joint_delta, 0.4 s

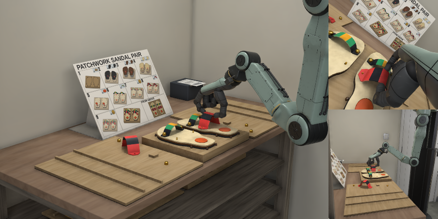R joints 58 -1 124 14 -86 -17, 379 -351 81, 5 -1 -100, 80 -60 5, 22, tips 23 27 129, 23 84 130, 8 53 78, -14 51 69. Torso joints 684. Base. Camera 492 1506 673, 3 -96 -29, -100 -3 1

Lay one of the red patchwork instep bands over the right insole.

R499500498499503500502t500499500i500501500m500500500r500500500 B500500500
